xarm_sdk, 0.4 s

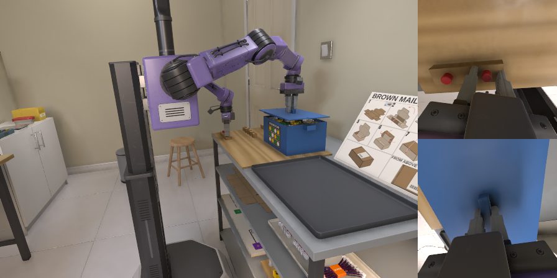R 590 17 189, -4 -2 -100, 100 -2 -4, 15. L 350 272 41, -1 0 -100, -28 -96 0, 34. Base. Camera -6 -997 407, 18 94 -29, 97 -21 -7
right.set_servo_cartesian([590.1, 17.1, 188.9, -177.8, 1.4, 88.9])
right.set_gripper_position(139)
left.set_servo_cartesian([349.6, 271.8, 40.8, 179.9, 0.3, -16.4])
left.set_gripper_position(308)
base.move(0.0, 0.0, 0.0)

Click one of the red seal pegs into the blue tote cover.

right.set_servo_cartesian([602.0, 19.8, 169.8, -178.3, 1.4, 88.7])
right.set_gripper_position(0)
left.set_servo_cartesian([349.6, 271.6, 40.9, 180.0, 0.1, -16.5])
left.set_gripper_position(0)
